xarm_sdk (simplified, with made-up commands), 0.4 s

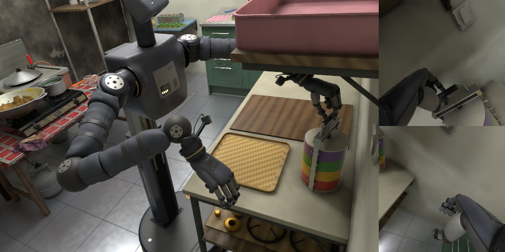R 539 -295 245, 0 0 -100, 100 0 0, 47, tips 15 16 124, 21 78 125, 4 79 125, -12 79 122, -28 81 109. L 697 141 289, 35 -8 -93, -93 12 -35, 5, tips 15 -32 124, 16 -59 125, 6 -44 72, -10 -40 64, -21 -40 58. Base. Camera 858 -731 833, -56 62 -55, 79 60 -14
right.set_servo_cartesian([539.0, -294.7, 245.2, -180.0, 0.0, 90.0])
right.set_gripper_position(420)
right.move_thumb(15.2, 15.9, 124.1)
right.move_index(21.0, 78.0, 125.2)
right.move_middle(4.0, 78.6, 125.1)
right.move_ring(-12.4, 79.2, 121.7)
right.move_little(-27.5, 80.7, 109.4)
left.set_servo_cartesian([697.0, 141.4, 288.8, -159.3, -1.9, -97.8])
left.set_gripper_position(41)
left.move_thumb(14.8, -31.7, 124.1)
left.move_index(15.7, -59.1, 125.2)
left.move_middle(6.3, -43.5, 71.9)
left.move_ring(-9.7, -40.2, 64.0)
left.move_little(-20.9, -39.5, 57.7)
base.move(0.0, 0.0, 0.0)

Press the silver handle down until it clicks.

right.set_servo_cartesian([538.8, -294.5, 245.3, -180.0, 0.0, 90.0])
right.set_gripper_position(422)
right.move_thumb(15.3, 15.6, 124.1)
right.move_index(21.0, 78.1, 125.2)
right.move_middle(4.1, 78.6, 124.9)
right.move_ring(-12.5, 79.0, 121.7)
right.move_little(-27.5, 80.6, 109.4)
left.set_servo_cartesian([696.9, 140.9, 293.5, -159.2, -1.9, -97.8])
left.set_gripper_position(0)
left.move_thumb(15.0, -37.3, 123.3)
left.move_index(16.0, -55.2, 124.0)
left.move_middle(6.3, -43.5, 69.0)
left.move_ring(-9.7, -40.6, 61.6)
left.move_little(-20.9, -39.6, 55.3)
